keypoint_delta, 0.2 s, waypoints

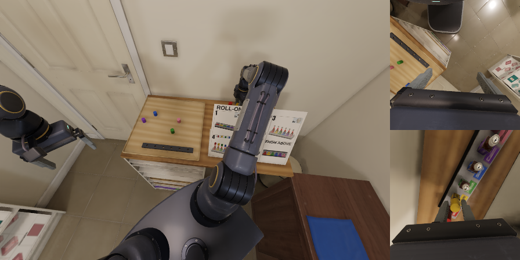R 275 648 647, 0 100 0, 24 0 -97, 30. L -391 415 191, 0 100 0, -82 0 -58, 110. Base. Head -35 55. Camera 739, 0 82 57, 100 0 0

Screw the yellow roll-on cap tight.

R500500499480500490521500511 L500500500500500500500499500
